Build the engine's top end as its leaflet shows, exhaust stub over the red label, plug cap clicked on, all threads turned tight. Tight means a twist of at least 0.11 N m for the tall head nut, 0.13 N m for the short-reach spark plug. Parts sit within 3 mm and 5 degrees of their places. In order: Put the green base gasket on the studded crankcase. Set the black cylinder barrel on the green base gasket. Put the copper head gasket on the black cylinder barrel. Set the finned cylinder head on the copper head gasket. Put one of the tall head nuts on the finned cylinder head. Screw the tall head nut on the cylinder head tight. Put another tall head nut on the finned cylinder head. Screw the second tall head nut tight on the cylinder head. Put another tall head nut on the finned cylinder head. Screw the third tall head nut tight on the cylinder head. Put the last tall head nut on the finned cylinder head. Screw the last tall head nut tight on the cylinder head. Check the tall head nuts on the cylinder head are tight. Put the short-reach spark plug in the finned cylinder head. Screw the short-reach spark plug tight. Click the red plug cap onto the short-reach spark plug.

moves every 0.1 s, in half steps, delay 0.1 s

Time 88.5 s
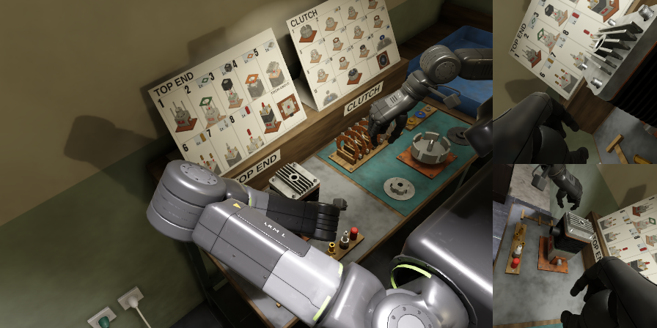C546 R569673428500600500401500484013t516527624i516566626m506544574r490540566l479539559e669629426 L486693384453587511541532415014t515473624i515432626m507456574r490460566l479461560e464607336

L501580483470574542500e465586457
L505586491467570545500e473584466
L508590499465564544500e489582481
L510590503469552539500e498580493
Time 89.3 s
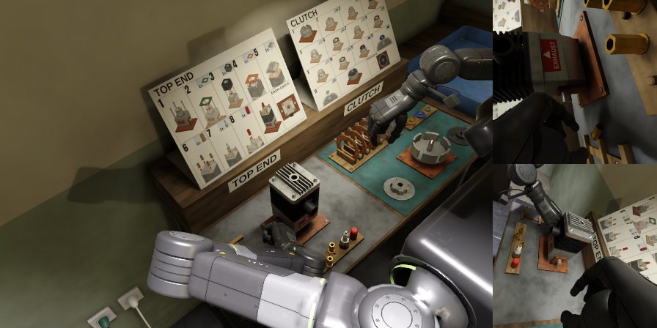C546 R569673428500600500401500484013t516527624i516566626m506544574r490540566l479539559e669629426 L488721383429566524467500406014t515473624i515432626m507456574r490460566l479461560e456636327

hold
hold
L502510501e499518492
L503524505e500540484
L502536507e500552480
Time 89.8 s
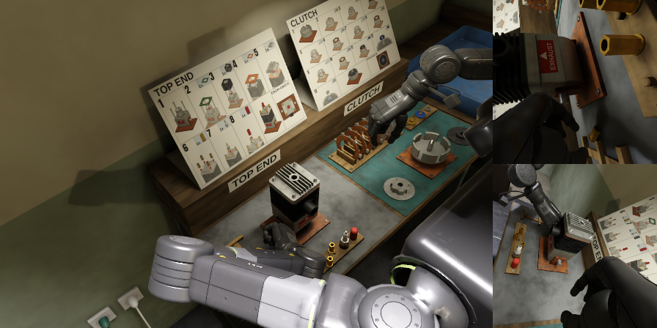C546 R569673428500600500401500484013t516527624i516566626m506544574r490540566l479539559e669629426 L488722384430567525467500406014t515473624i515432626m507456574r490460566l479461560e456638326

L502540507e503556480
L500532503e502542481
L501520498e501530483
L498506499e499512489
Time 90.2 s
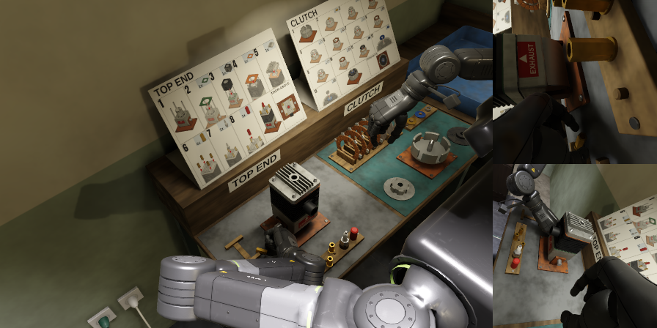C546 R569673428500600500401500484013t516527624i516566626m506544574r490540566l479539559e669629426 L489729385430567524467500406014t515473624i515432626m507456574r490460566l479461560e457648322

hold
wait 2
L500500497t501499501i500504500
Lt500496501i500506500
Lt500496500i500506500
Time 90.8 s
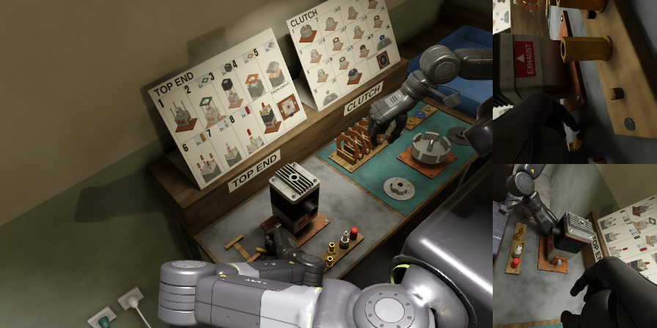C546 R569673428500600500401500484013t516527624i516566626m506544574r490540566l479539559e669629426 L489729385430567525467500406013t515473624i515433626m507456574r490460566l479461560e457650321

Lt500494500i500507500
Lt500494500i501507500
Lt500495500i501508500
Li501509499
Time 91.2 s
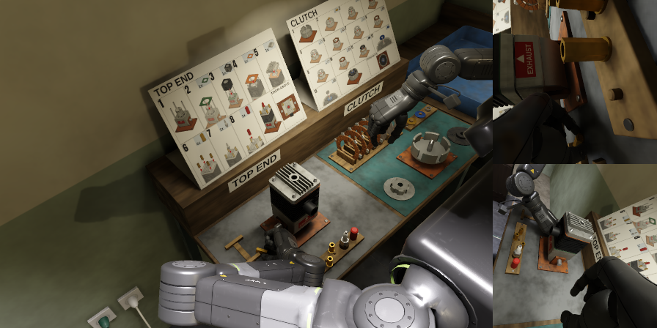C546 R569673428500600500401500484013t516527624i516566626m506544574r490540566l479539559e669629426 L489729385430567525467500406005t515467625i515439627m507456574r490460566l479461560e457650321

Lt501494498i502510497l500500499
Lt502488496i503515494m500500497r500500497l500500498
Lt502484494i503518493l501500497
Lm500500497r500500497
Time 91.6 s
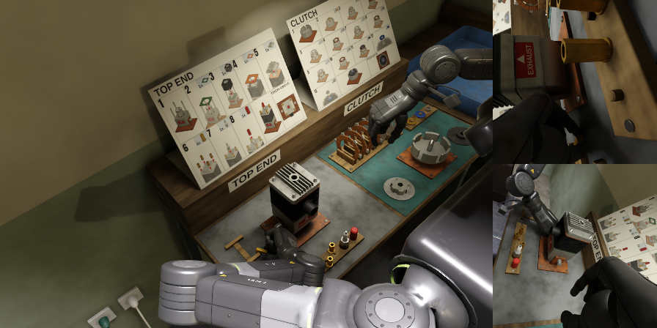C546 R569673428500600500401500484013t516527624i516566626m506544574r490540566l479539559e669629426 L489729385430567525467500406002t515466625i516442627m507456573r490460565l479461559e457650321

L497494495i503516494m500500497r500500497l501499497
L493486492497500500500t502486496i503515495m500500497r500500497e492498481
L489476491487494500500t501488496i502513495m500500497r500500497l500500498e491492483
L487472490474488500500t502487496i502515495m500500497r500500497l500500498e494478501
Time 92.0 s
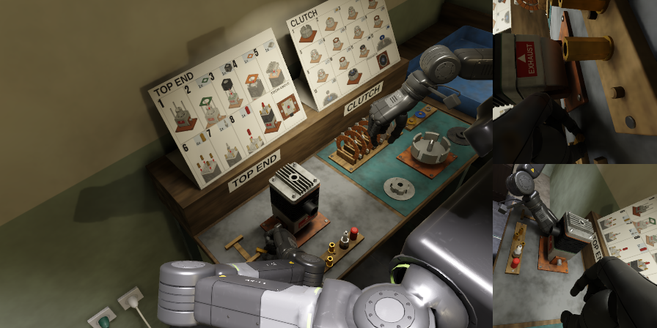C546 R569673428500600500401500484013t516527624i516566626m506544574r490540566l479539559e669629426 L488729385430567525467500406001t515465624i517442626m507456569r490460561l479460555e456650320

L486466492455480495500t502486495i502517493m500500497l500500498
L487464487441476484500m500500497r500499498l500499498
L495464481436476468500t500496499i501511496m500500497r500499498
L507466478444478451500t500498500i501506498m500499499r500498499l500499499
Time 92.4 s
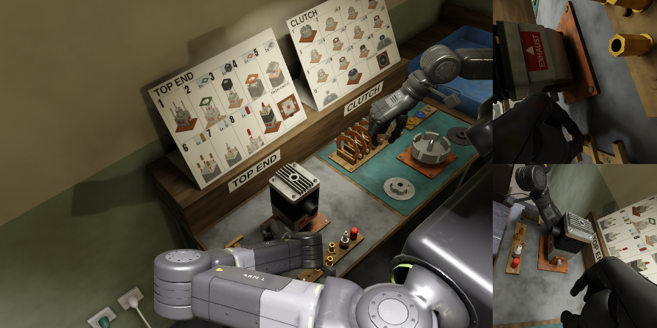C546 R569673428500600500401500484013t516527624i516566626m506544574r490540566l479539559e669629426 L486723382431572500477477406000t516457622i517448624m507456566r490460558l479460553e456643323

L514470475457480438500t500496499i501508497l500499500
L518476474469482430500t499501502i500501501m500501510r500501509l500502508
L519482472478482424500t499500502
L521486473485484422500t499499501i500502500
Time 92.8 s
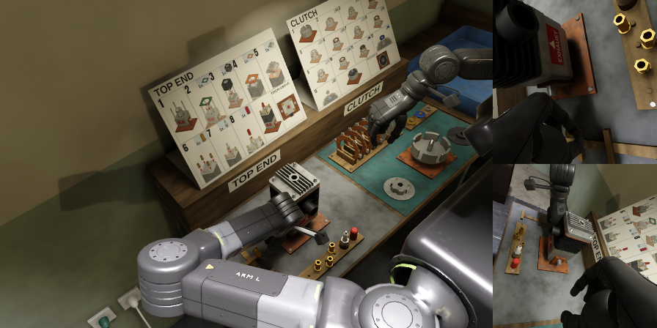C546 R569673428500600500401500484013t516527624i516566626m506544574r490540566l479539559e669629426 L490719377462587468475457413000t516459623i517448625m507456567r490459559l478460554e453634318

L519490472493484421500i501504499
L517492475497486432500t501492497i502510497m500500499r500500499l501499499
L508496483499490459500t500495498i501507498m500500497r500500497l501500497
Ll501500497
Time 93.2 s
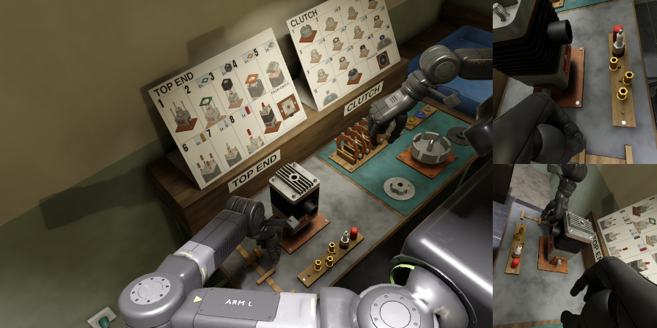C546 R569673428500600500401500484013t516527624i516566626m506544574r490540566l479539559e669629426 L495717372510592461465466413000t515459624i517448626m507457574r490460566l479461560e450636304

L502498497m500500497r500500497l500500497
Lt501495499m500500497l500499498
Lt501496499i501505499r500499498
Lm500499499l500499499
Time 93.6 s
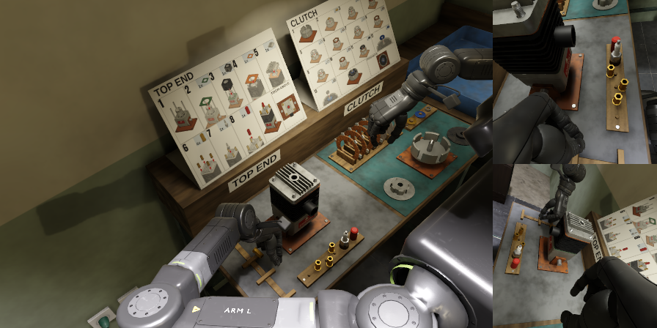C546 R569673428500600500401500484013t516527624i516566626m506544574r490540566l479539559e669629426 L496717371517590461464469412000t515460624i517449626m507457570r490460562l479461556e450638302

L498498499502502501500i501504499
L496496502506506505500t500501499i500498500m500500501r499500501l500500501
L494494508516512512500t500509499i499488501m500500504r499500502l500501503
L489492511527524524500t500513499i498482501m500500505r500502503l500501504
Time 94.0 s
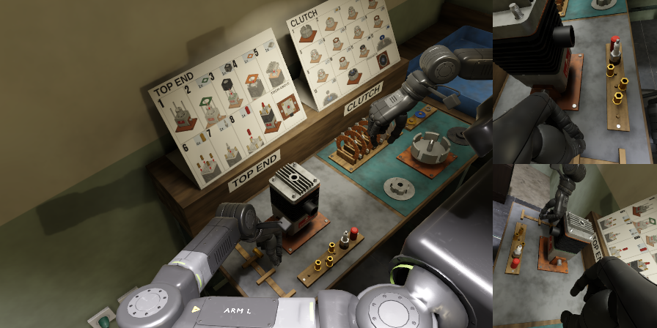C546 R569673428500600500401500484013t516527624i516566626m506544574r490540566l479539559e669629426 L495717372514592463463470412000t515462624i517449626m507456569r490459562l479460556e450638302

L487492513538538535500t500511500i498485499r500501503
L486492515544546545500i499492499r500500502
L487492513545552553500
L487494513540552559500r500499501
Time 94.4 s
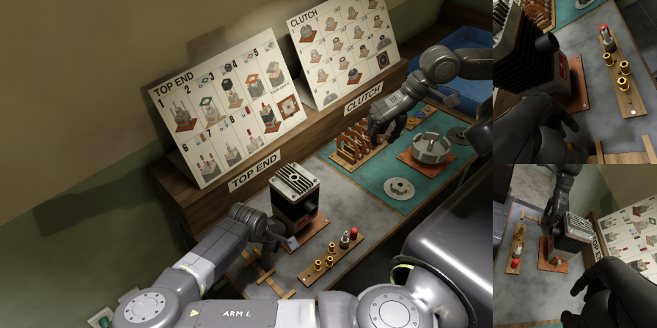C546 R569673428500600500401500484013t516527624i516566626m506544574r490540566l479539559e669629426 L492716376485598486448480417014t515473624i515433625m507456574r490460565l478461559e449636300

L487496513538552565500r500500501
L489500514533548569500
L487506513529546571500e505524517
L487516513524540570500
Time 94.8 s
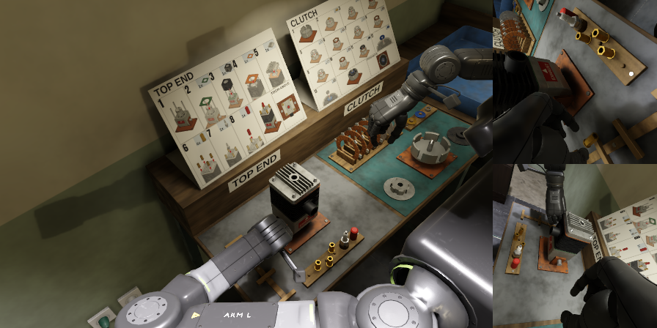C546 R569673428500600500401500484013t516527624i516566626m506544574r490540566l479539559e669629426 L488715379447582519432472432015t515474624i515433625m507456574r490460566l478461559e449638299

L490526510518534565500
L496526505513524551500
L499520502508514535500t500499500
L498510499505506517500
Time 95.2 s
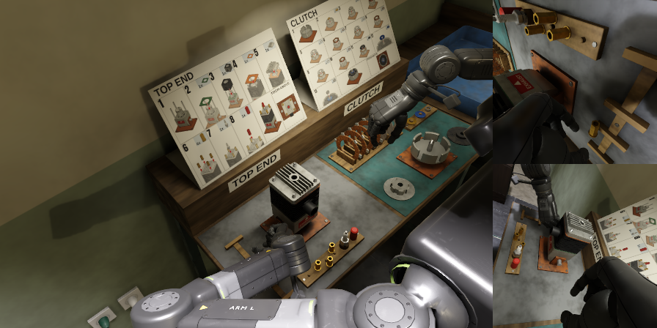C546 R569673428500600500401500484013t516527624i516566626m506544574r490540566l479539559e669629426 L486718382426554540434452442015t515474624i515433625m507456574r490460566l478461559e451645304

hold
hold
L500500497
L498510499
L498522499
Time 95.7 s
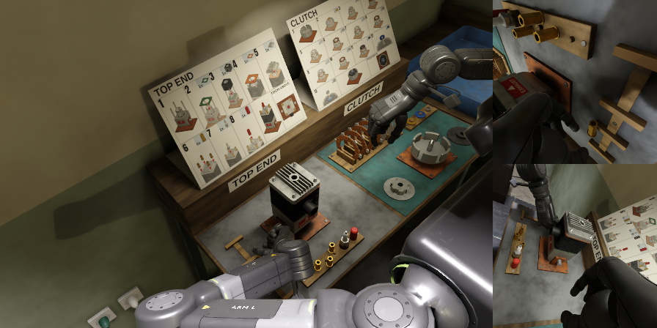C546 R569673428500600500401500484013t516527624i516566626m506544574r490540566l479539559e669629426 L486719382424550542435450443014t515473624i515433625m507456574r490460566l478461559e452648305

L498532499
L498536496
L497528498
L498516496
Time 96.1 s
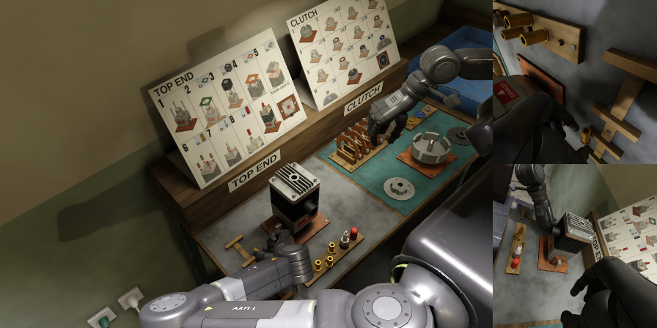C546 R569673428500600500401500484013t516527624i516566626m506544574r490540566l479539559e669629426 L485725382424550542435450443014t515473624i515433625m507456574r490460566l478461559e453651305

L498506499
L500502497
hold
hold
